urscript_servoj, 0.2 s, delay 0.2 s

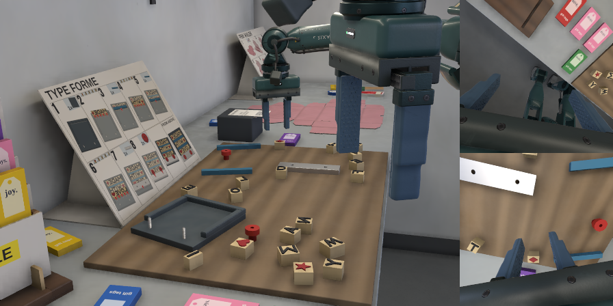R joints 97 84 -102 78 -89 87 -106, 397 -583 104, -1 0 -100, 98 19 -1, 40. L joints -21 125 41 118 126 -87 56, 353 270 289, 0 0 -100, 18 -98 0, 110. Torso joints 375. Base. Camera 454 699 430, 5 -95 -30, -100 -4 -3
servoj([1.6995, 1.4604, -1.7748, 1.3695, -1.5455, 1.5131, -1.8523]) # right
rq_move(162) # right
servoj([-0.3638, 2.1870, 0.7084, 2.0615, 2.1964, -1.5119, 0.9796]) # left
rq_move(0) # left
set_torso([0.375])
set_base([0.000, 0.000, 0.0000])

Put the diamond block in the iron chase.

servoj([1.6741, 1.4085, -1.8757, 1.0360, -1.4704, 1.4195, -1.9072]) # right
servoj([-0.3636, 2.1875, 0.7024, 2.0647, 2.1941, -1.5060, 0.9793]) # left
set_torso([0.376])
set_base([0.000, 0.000, 0.0001])
